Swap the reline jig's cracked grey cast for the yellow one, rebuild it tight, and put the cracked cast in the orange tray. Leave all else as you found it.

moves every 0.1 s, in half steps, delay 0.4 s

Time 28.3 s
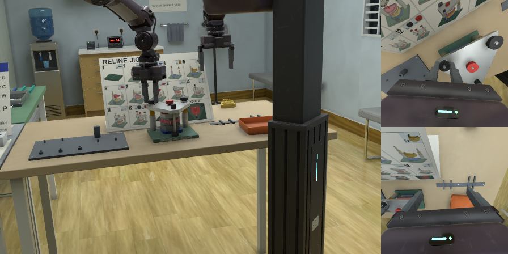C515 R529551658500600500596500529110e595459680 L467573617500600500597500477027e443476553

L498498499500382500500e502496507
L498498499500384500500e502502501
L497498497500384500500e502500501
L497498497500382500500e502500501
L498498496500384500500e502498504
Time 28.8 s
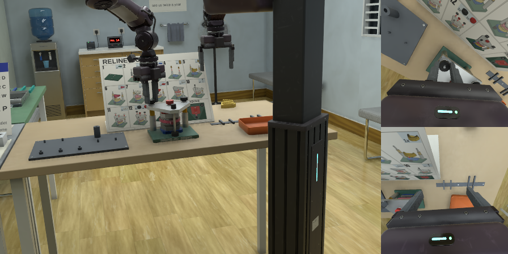C515 R530551658500600500596500529110e595459680 L468573617500600500563500578027e444478552

L498498496500384500500e500498503
L498498496500384500500e502502501
L498498496500384500500e500498503
L498498496498382499500e502500504
L498498496498382499500e502502501
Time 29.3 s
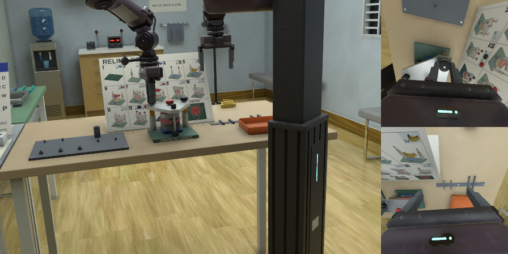C515 R529551658500600500596500529110e595459680 L468573617500600500458500591027e444479552

L498498496500384500500e500498503
L500498494500392500510e500496503
L500498494501434498507
L500498494501478498500
hold
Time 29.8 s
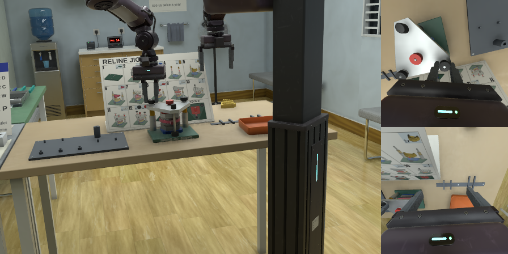C515 R529551658500600500596500529110e595459680 L467573617500600500400500501027e444479552

hold
hold
L503500500500508500500
L501500498500550500500
L500498497500594500500
